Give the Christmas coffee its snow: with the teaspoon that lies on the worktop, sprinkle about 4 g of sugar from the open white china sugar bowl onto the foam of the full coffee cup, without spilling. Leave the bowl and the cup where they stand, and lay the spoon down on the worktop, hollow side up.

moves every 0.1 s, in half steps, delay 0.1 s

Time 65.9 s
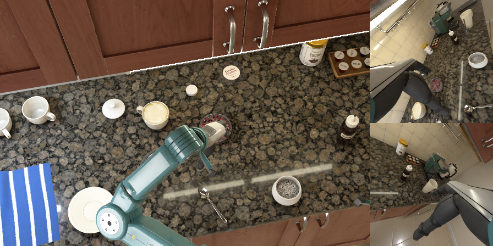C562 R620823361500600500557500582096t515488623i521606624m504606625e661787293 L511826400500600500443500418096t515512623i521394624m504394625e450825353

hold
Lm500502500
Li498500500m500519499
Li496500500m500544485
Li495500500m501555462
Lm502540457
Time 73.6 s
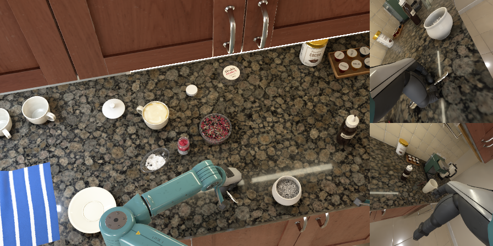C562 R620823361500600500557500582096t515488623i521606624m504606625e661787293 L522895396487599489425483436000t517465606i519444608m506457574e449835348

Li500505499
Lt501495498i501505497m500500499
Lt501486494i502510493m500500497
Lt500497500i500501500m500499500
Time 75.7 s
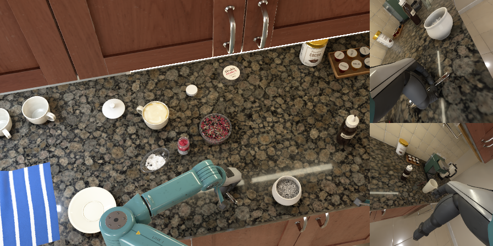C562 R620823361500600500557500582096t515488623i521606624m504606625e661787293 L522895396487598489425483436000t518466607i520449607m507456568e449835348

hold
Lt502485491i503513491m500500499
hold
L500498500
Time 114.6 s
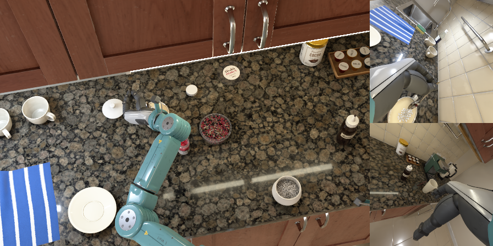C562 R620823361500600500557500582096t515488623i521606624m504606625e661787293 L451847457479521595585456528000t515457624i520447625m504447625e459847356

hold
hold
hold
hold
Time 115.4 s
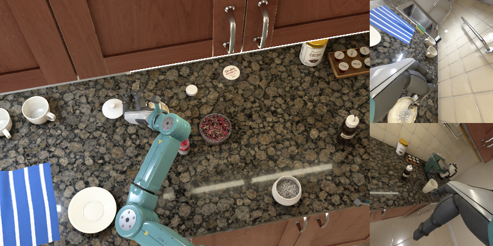C562 R620824361500600500557500582096t515488623i521606624m504606625e661787293 L451847457479521595585456528000t515457624i520447625m504447625e461851356

Le565572512
Le572566516
Le580560518
Le588550520
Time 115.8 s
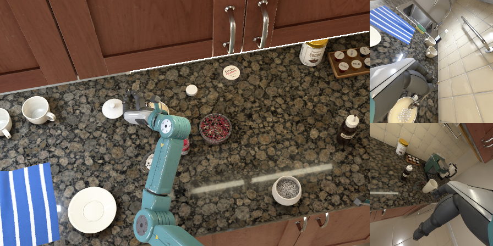C562 R620824361500600500557500582096t515488623i521606624m504606625e661787293 L451847457480522595585455528000t515457624i520447625m504447625e476865359

Le591540522
Le595530523
L500500500e599520526
Le601506527
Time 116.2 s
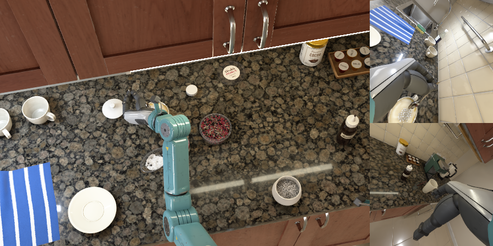C562 R620823361500600500557500582096t515488623i521606624m504606625e661787293 L451847457480522595585455528000t515457624i520447625m504447625e495871364

Le600496529
Le598484528
Le596472528
Le592460529
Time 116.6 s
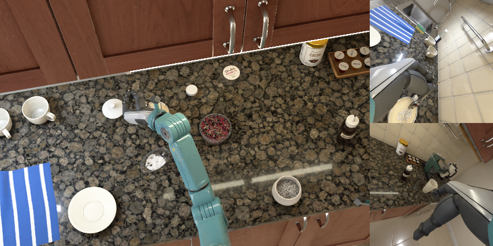C562 R620823361500600500557500582096t515488623i521606624m504606625e661787293 L450847457480522596585455528000t515457624i520447625m504447625e516868370

L501500496499498498500e580456526
L502500484495496495500e551466517
L502500466489492487500e528476511
L505502439479486476500e520476511
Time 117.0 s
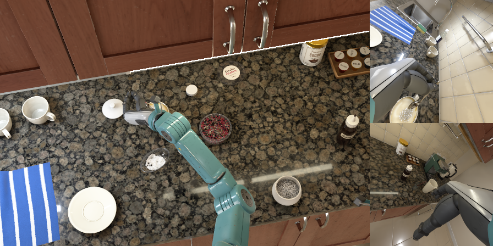C562 R620823361500600500557500582096t515488623i521606624m504606625e661787293 L451847455479525595583454531000t515457624i520447625m504447625e528861374

L505508421473482469500e519468517
L507516411470482464500
L506526409468482461500
L504532408471482460500
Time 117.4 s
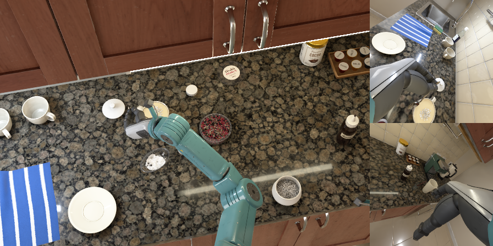C562 R620824361500600500557500582096t515488623i521606624m504606625e661787293 L452850438476547585567444549000t515457624i520447625m504447625e531855377

L503536410473482460500
L503540412473482460500e500462516
L503546412475482461500e509442523
L503550414477484459500e510428525
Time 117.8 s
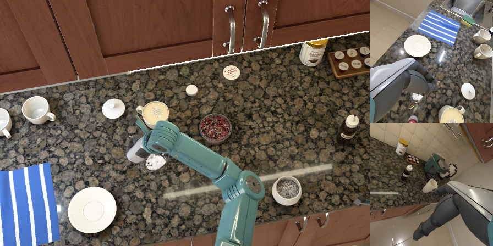C562 R620823361500600500557500582096t515488623i521606624m504606625e661787293 L453858421482566573546440566000t515457624i520447625m504447625e532850380

L502554416479484460500e500424525
L501558422478484462500e483444519
L500562426482484465500e473458516
L501564436485488470500e470474511
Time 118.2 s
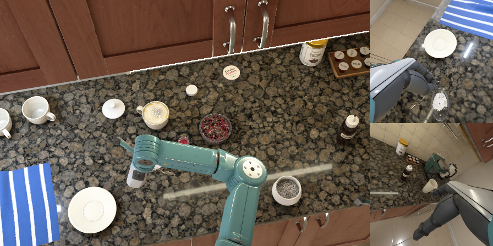C562 R620823361500600500557500582096t515488623i521606624m504606625e661787293 L454871401497580559518442580000t515457624i520447625m504447625e531834385

L502564449488490474500e471494507
L499558469492494484500
L499548485
L499534496
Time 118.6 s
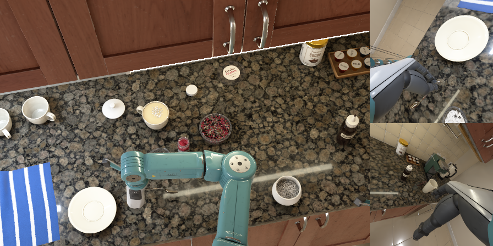C562 R620824361500600500557500582096t515488623i521606624m504606625e661787293 L455884392507584554504446584000t515457624i520447625m504447625e526835386

L500524498500498500500
L500514500
L500508500
Lt502466481m501514492
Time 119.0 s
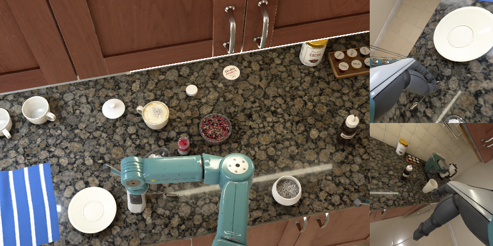C562 R620823361500600500557500582096t515488623i521606624m504606625e661787293 L455889392506584554503446584000t515457624i520447625m504447625e526836385

hold
hold
hold
Lt500478490i499516492m500508495
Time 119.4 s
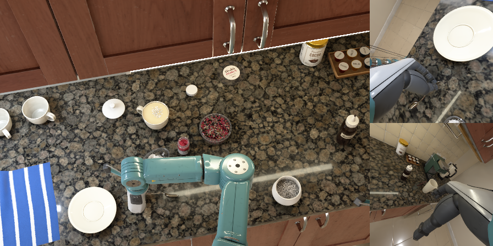C562 R620823361500600500557500582096t515488623i521606624m504606625e661787293 L455889392506584554503446584000t515457624i520447625m505447625e526836385

Lt500496499i500503499m500502499
Lt500501500i501499500m500499500
Li502498500m500498500
Lt501501499i501498500m500498500
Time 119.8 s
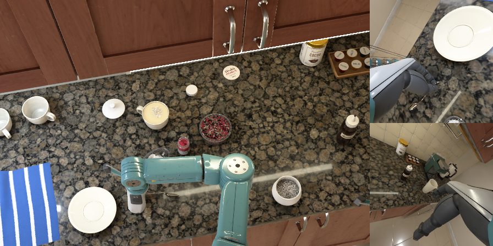C562 R620823361500600500557500582096t515488623i521606624m504606625e661787293 L455889392506584554503446584000t514460625i520445625m505445625e526836385

Lt501502499i500498500m500498500
Lt501509500i501493500m500493500
Lt500514500i501488500m499488500
Lt500517500i501483500m499484500
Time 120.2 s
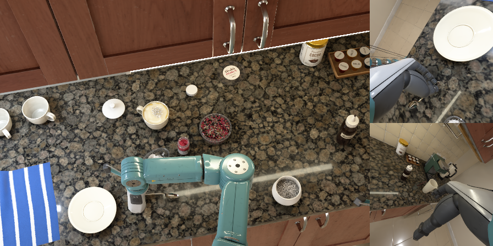C562 R620823361500600500557500582096t515488623i521606624m504606625e661787293 L455889392506584554503446584010t515465624i520440625m505440625e526836385

Lt500514500i500486500m499487500
Li500493500
Li500494501
Lm500496501
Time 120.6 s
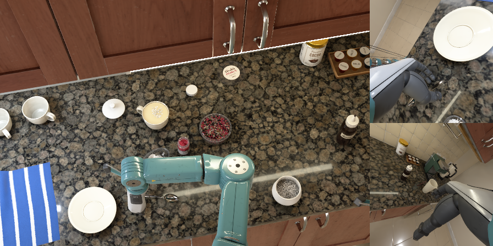C562 R620823361500600500557500582096t515488623i521606624m504606625e661787293 L455889392506584554503446584037t515480624i521429625m504427625e526836385

Li500494501
Li500493501m500496501
hold
Li500492501m499495501
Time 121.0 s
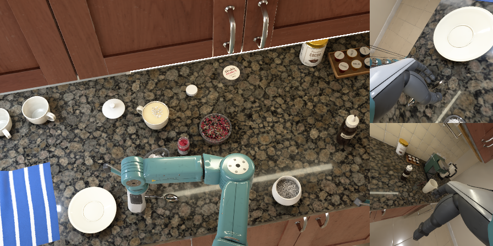C562 R620824361500600500557500582096t515488623i521606624m504606625e661787293 L455888392506584554503446584039t515481624i521428625m504427625e526836385

Li501492501
Li501491501
L500498500
L500490500i501491501
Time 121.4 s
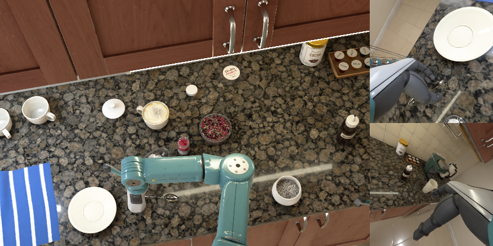C562 R620824361500600500557500582096t515488623i521606624m504606625e661787293 L455888392506584554503446584040t515481624i521427625m504425625e526836385

L498476500i500492501m500498501
L500460498m501502500
L500440498i499504499e498458508
L500428500i500506499m500503499e498438510
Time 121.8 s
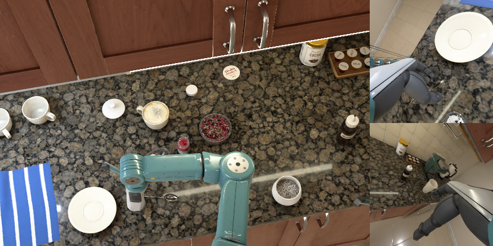C562 R620823361500600500557500582096t515488623i521606624m504606625e661787293 L455882392506584554503446584046t515482624i521418626m504423626e526831386

L500422500i500506499e496436507
L500430500e499440504
L500448500e498448501
L500468500e500464500
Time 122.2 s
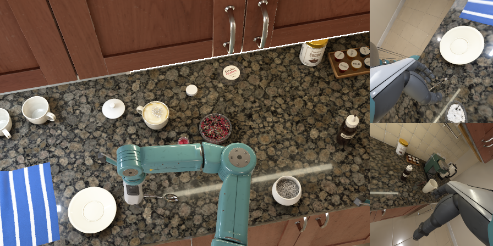C562 R620823361500600500557500582096t515488623i521606624m504606625e661787293 L455867391506584554503446584042t515482624i521425625m504425625e526819387

L500486500
hold
hold
L509490498
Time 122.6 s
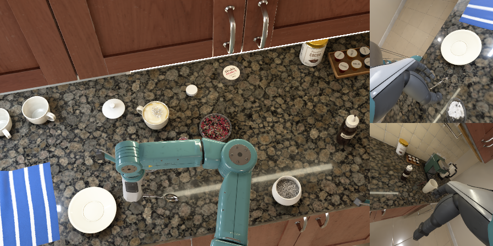C562 R620823361500600500557500582096t515488623i521606624m504606625e661787293 L455864391506584554503446584041t515482624i521425625m504425625e526817387

L520476495
L537456491e538452489
L551440486e547440483
L556432481e552452480
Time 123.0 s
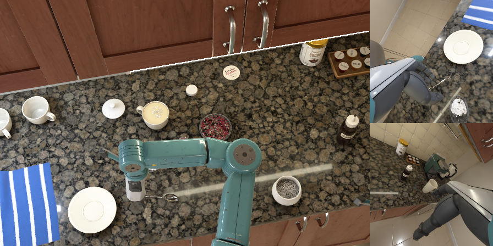C562 R620823361500600500557500582096t515488623i521606624m504606625e661787293 L459859390506584554503446584041t515482624i521425625m504425625e530813386

L554434482
L542450488
L527468492
L511486497
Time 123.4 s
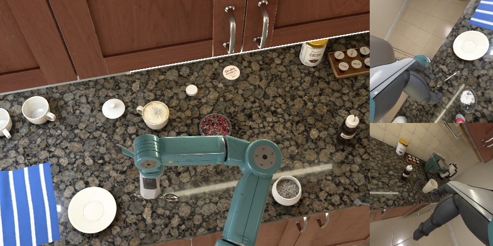C562 R620823361500600500557500582096t515488623i521606624m504606625e661787293 L470845387506584554503446584041t515482624i521425625m504425625e541804382

hold
L500500500
hold
hold
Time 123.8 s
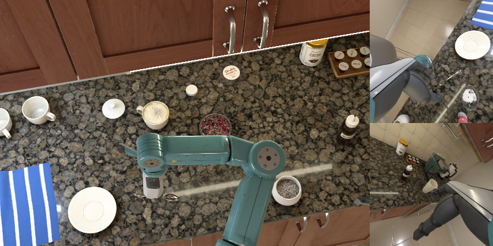C562 R620823361500600500557500582096t515488623i521606624m504606625e661787293 L471844387506584554503446584041t515482624i521425625m504425625e541804382

hold
hold
hold
hold
